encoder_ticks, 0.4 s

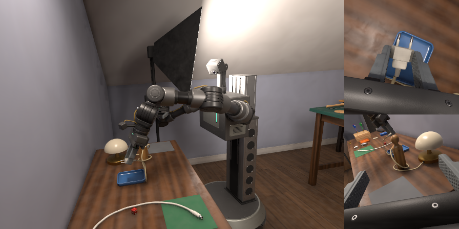R joints 55 33 -32 136 -52 -31 -85, 510 -47 165, 57 82 -7, 82 -57 0, 110. L joints 117 32 -116 55 -68 16 120, 740 401 113, 46 -2 -89, 5 -100 4, 34. Torso joints 502. Camera 809 1214 488, -30 -92 -24, -94 33 -5
2671,2427,1685,3594,1460,1698,1080,110,3382,2410,727,2675,1277,2225,3413,34,502

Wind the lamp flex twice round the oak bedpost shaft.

2670,2426,1685,3595,1461,1697,1079,110,3373,2282,690,2602,1332,2331,3281,0,503
